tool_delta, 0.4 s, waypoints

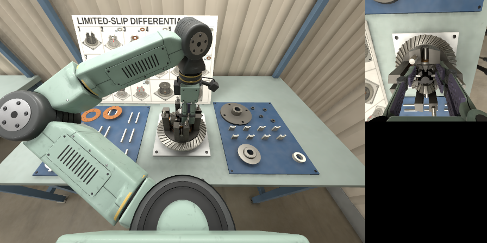R 21 335 317, 0 100 0, -3 0 -100, 46. Base. Head 0 50. Camera 458, 0 77 64, 100 0 0

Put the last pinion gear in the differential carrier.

R500500494500500499499 B500500500 E499500
